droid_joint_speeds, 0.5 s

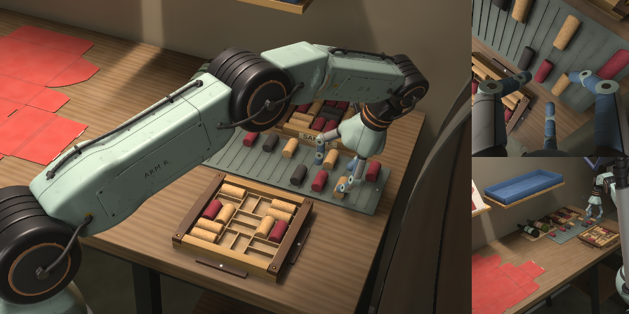R joints 42 62 45 21 80 51, 514 -374 60, 5 34 -94, -15 -93 -34, 68, tips 0 -42 147, 36 21 147, -37 21 146. Torso joints 292. Base. Camera -543 -395 915, 76 17 -62, 24 -97 3

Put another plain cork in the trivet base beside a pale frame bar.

[-0.01, 0.04, 0.02, 0.01, -0.06, 0.00, 0.58, 0.000, 0.009, 0.000, -0.008, -0.005, 0.000, 0.008, -0.004, 0.000, 0.000, 0.000, 0.000, 0.000]
